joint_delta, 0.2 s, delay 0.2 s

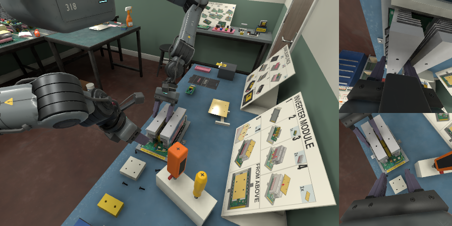R joints 15 60 -37 126 -61 -19 -124, 354 -176 169, 18 49 -85, 94 -34 0, 50. L joints 71 35 -116 110 -29 -13 -120, 341 15 90, 0 -53 -85, 100 0 0, 53. Torso joints 516. Base. Camera 579 -473 584, -29 70 -65, 91 41 4

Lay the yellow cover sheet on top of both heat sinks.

R501499500500500500500500 L517510509525481497520500 B500500500
